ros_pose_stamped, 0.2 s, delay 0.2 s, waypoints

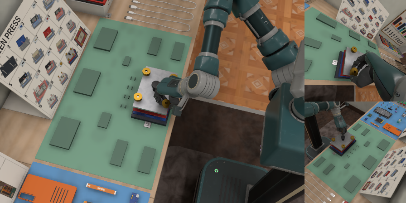R 424 -41 87, -1 0 -100, 93 -36 -1, 18, tips 14 29 124, 23 63 125, 2 61 123, -10 40 61, -21 40 55. Base. Camera 352 498 1051, 11 -48 -87, -97 -26 2
pose: {position: {x: 0.4242, y: -0.0413, z: 0.0866}, orientation: {x: -0.826, y: -0.564, z: 0.005, w: 0.004}}
gripper: {position: 0.0184}
thumb: {thumb_x: 0.0145, thumb_y: 0.0290, thumb_z: 0.1239}
index: {index_x: 0.0231, index_y: 0.0633, index_z: 0.1245}
middle: {middle_x: 0.0020, middle_y: 0.0613, middle_z: 0.1233}
ring: {ring_x: -0.0101, ring_y: 0.0400, ring_z: 0.0609}
little: {little_x: -0.0210, little_y: 0.0399, little_z: 0.0551}
base: {forward: 0.0000, left: 0.0000, turn_left: 0.000}

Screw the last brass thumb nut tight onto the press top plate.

pose: {position: {x: 0.4244, y: -0.0429, z: 0.0874}, orientation: {x: -0.988, y: -0.153, z: 0.005, w: -0.001}}
gripper: {position: 0.0034}
thumb: {thumb_x: 0.0168, thumb_y: 0.0526, thumb_z: 0.1160}
index: {index_x: 0.0223, index_y: 0.0522, index_z: 0.1217}
middle: {middle_x: 0.0061, middle_y: 0.0533, middle_z: 0.1210}
ring: {ring_x: -0.0100, ring_y: 0.0416, ring_z: 0.0563}
little: {little_x: -0.0213, little_y: 0.0409, little_z: 0.0518}
base: {forward: 0.0004, left: -0.0001, turn_left: 0.000}
